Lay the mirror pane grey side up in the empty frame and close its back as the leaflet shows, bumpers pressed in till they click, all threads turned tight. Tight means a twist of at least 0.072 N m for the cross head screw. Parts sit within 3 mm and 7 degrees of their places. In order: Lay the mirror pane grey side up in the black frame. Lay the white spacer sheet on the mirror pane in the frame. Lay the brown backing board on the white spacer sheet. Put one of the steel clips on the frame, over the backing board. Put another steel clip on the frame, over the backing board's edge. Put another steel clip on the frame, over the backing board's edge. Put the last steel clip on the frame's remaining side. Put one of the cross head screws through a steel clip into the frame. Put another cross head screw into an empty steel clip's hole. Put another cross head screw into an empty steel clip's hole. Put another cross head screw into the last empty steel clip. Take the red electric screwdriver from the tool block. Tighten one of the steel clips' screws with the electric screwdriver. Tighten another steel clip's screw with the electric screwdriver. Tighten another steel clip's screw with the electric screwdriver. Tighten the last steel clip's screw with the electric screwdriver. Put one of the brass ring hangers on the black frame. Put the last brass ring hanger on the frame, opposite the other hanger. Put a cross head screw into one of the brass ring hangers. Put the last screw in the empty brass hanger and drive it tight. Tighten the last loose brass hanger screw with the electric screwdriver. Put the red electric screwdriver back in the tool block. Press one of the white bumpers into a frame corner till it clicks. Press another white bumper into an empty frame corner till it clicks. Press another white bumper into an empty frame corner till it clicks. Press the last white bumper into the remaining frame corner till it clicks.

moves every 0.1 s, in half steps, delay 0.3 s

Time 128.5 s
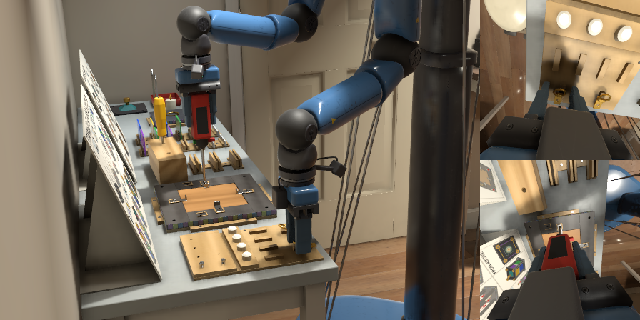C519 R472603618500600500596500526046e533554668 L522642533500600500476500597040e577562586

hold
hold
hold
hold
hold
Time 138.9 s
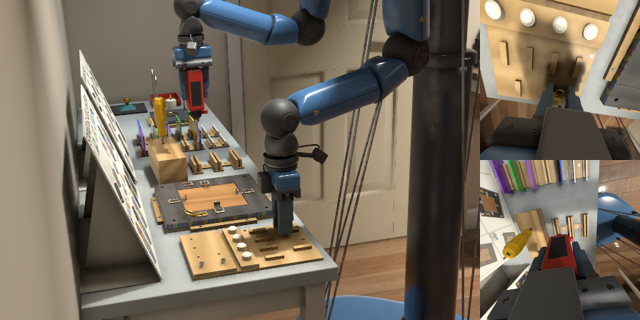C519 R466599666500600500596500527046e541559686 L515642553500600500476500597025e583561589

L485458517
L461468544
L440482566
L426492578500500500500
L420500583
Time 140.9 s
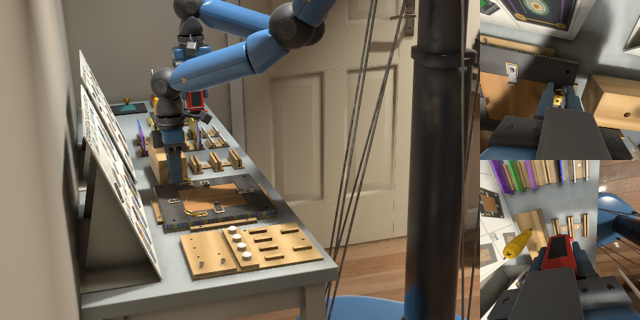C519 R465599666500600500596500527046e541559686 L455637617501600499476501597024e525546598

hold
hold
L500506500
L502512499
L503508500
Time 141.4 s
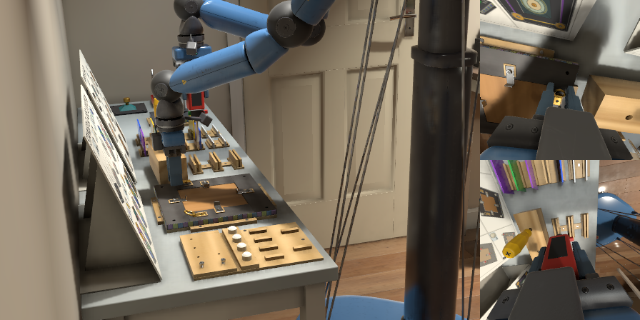C519 R466599666500600500596500527046e541559685 L455638617500600499476501597024e524545598

L501504502
hold
L503500500
hold
hold
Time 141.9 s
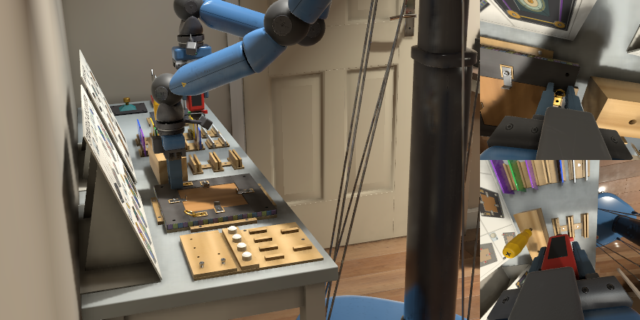C519 R466599666500600500596500527046e541559686 L455640617500600499476501597024e523544598

hold
hold
L502502499500500500511
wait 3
L500494500
L500476497
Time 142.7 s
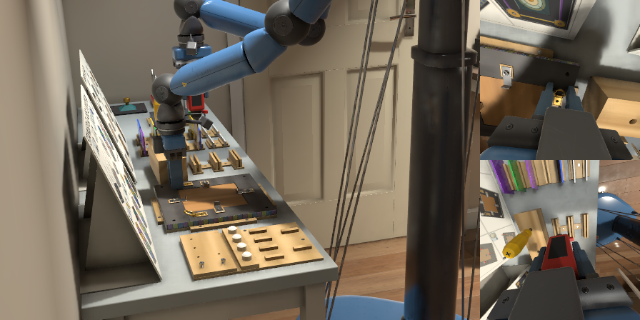C519 R466599666500600500596500527046e541559686 L455640617500600499476501597034e523544598

L504458486
L516466446499500506500
L528486408498500510500
L536496386497500513500
L536498379497500513500
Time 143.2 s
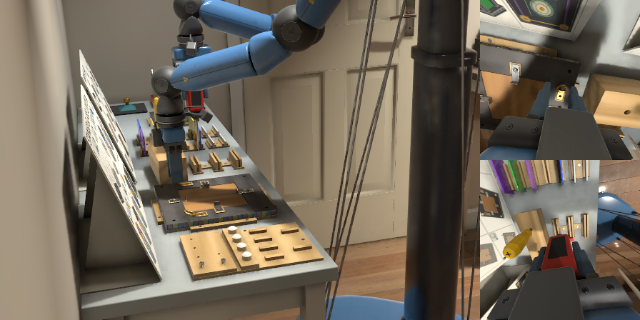C519 R465599666500600500596500527046e541559685 L455634614499600499476500597035e527547597

L536502376496500511500
L536502379496500511500
L535500381497500513500
L534500380496500514500
L536500379494500512500
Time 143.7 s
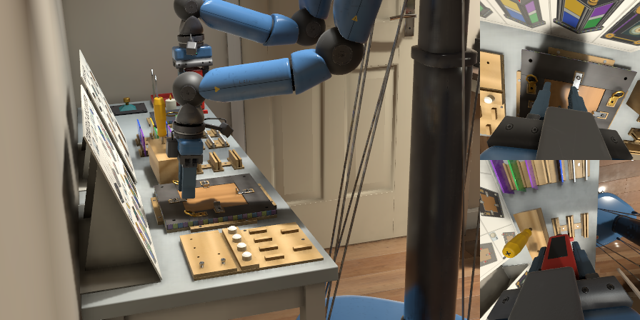C519 R466599665500600500596500527046e541559685 L465634582489599497476500597035e548558585

L537500377494500512500
L534500377496500514500
L536500379497500513500
L534498380496500511500
L532500390496500511500
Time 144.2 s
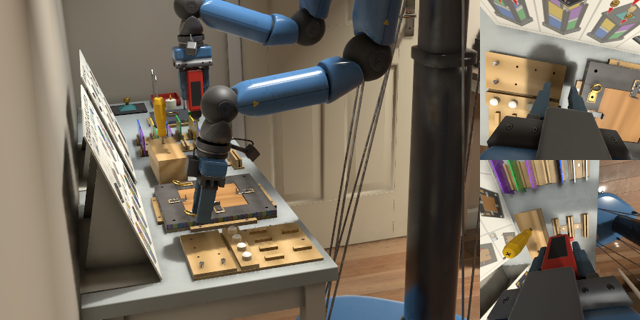C519 R466599666500600500596500527046e541559686 L475633549477597495476500597035e562561580

L523506417496500508500
L514510447497500505500
L508506475
hold
hold
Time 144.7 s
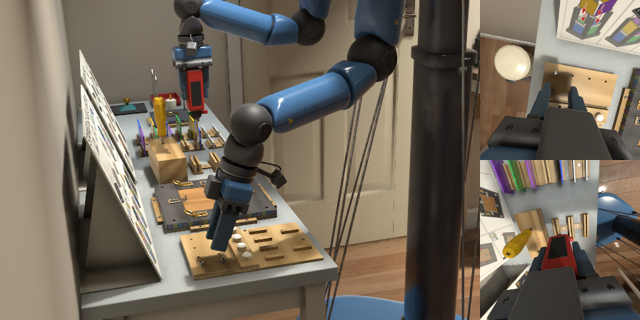C519 R466599666500600500596500527046e541559686 L483634521467594493477500597035e563561575

L500500500
L500504500500500500484
L499520498
L499536498
L500526500
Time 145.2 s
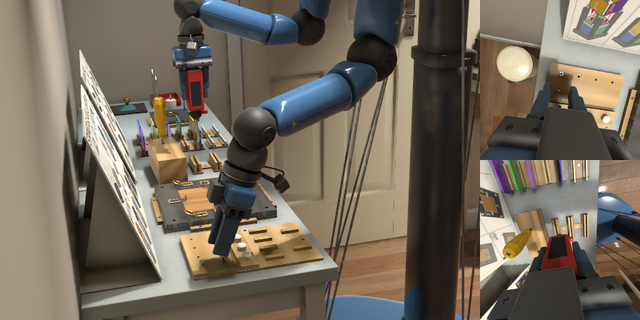C519 R466599666500600500596500527046e541559686 L483635520467594492477500597035e563560574

hold
hold
L503500500
hold
hold
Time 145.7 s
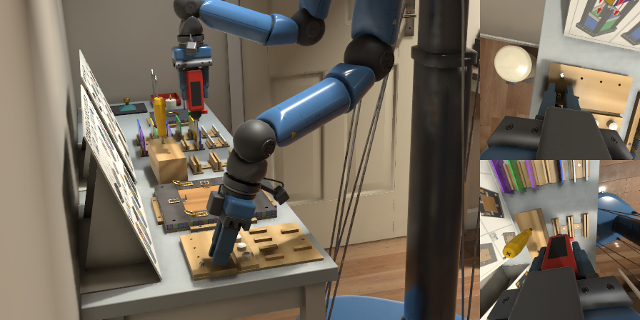C519 R466599665500600500596500527046e541559686 L483640519467594492477500597019e561560573

hold
L500498500500498500480
hold
hold
hold
hold
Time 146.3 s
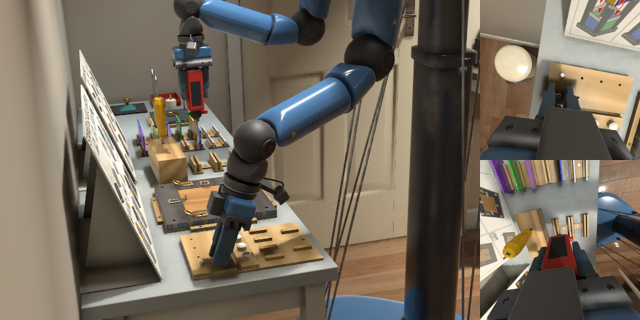C519 R466599665500600500596500527046e541559686 L483640519467594492476500597019e561560573

hold
L500488500
L500464500
L497452518
L487458551
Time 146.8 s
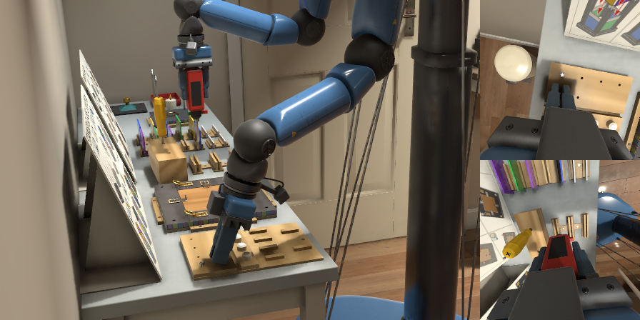C519 R466599666500600500596500527046e541559686 L483640520467594492476500597008e561560573

L481474582
L475490603
L472498612
L471500614
L472500612501502502500
